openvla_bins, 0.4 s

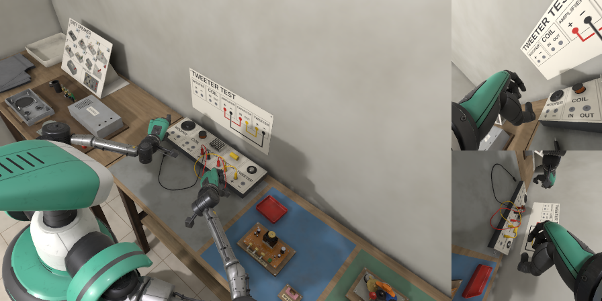R -9 124 1178, 60 14 79, -56 -63 54, 16, tips 17 25 106, 17 69 107, 6 43 74, -10 40 66, -21 39 60. L -243 -92 1421, 8 -1 100, -20 98 2, 16, tips 17 -25 107, 17 -69 107, 6 -43 74, -10 -40 66, -21 -39 59. Base. Camera 1940, 1 -68 -73

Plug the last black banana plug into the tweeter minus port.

160 174 81 121 113 136 42 128 128 128 128 128 128 128 128 128 128 128 128 128 128 128 127 144 144 120 124 69 43 128 128 128 128 128 128 128 128 128 128 128 128 128 128 128 128 128 128
